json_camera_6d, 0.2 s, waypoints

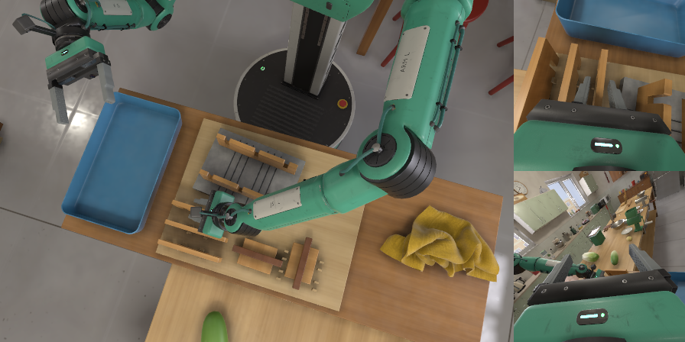R -330 -122 697, 25 96 -15, -90 28 34, 110. L -165 105 990, -65 -3 76, 30 -93 21, 34. Camera 1051, -2 -22 -97
{"right": {"position": [-0.330, -0.122, 0.697], "rotation": [-0.366, -0.054, -0.929, -0.897, 0.285, 0.337], "gripper": 0.110}, "left": {"position": [-0.165, 0.105, 0.990], "rotation": [-0.696, -0.364, -0.619, 0.296, -0.931, 0.214], "gripper": 0.034}}

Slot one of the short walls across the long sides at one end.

{"right": {"position": [-0.330, -0.122, 0.697], "rotation": [-0.365, -0.054, -0.930, -0.898, 0.285, 0.336], "gripper": 0.110}, "left": {"position": [-0.165, 0.105, 0.989], "rotation": [-0.698, -0.361, -0.619, 0.292, -0.932, 0.214], "gripper": 0.034}}
